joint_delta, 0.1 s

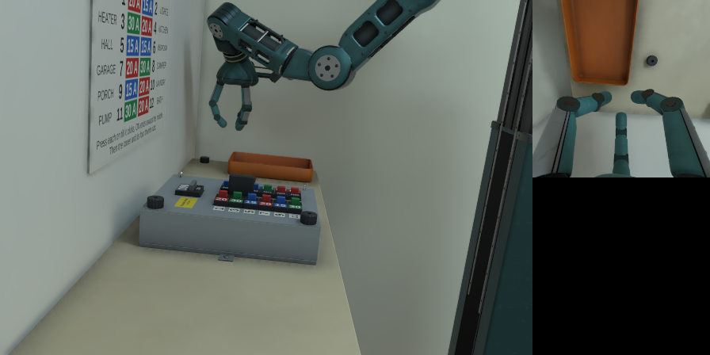R joints 12 34 81 -44 -114 -101, 517 -168 129, 0 0 -100, 35 94 0, 33, tips 0 -25 152, 22 13 152, -21 12 152. Torso joints 763. Base. Camera 292 1100 300, 10 -97 -23, -99 -13 10

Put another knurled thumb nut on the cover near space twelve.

R499496504501505493501t500500500i500500500m500501500 B500500500
